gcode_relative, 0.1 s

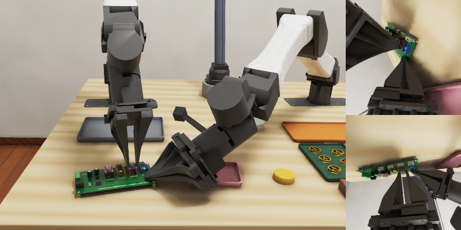R 454 -253 32, 60 12 -79, -20 98 0, 14. L 480 -218 19, 23 -81 -54, -11 53 -84, 1. Camera 1031 -228 361, -92 8 -38, 8 100 2

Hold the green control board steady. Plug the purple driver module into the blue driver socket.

T1 G91 G1 X-0.1 Y-0.5 Z1.6 A-0.2 B0.1 C-0.1 S9.7
T2 G91 G1 X0.0 Y-0.6 Z-0.1 A0.1 B0.2 C0.0 S2.1
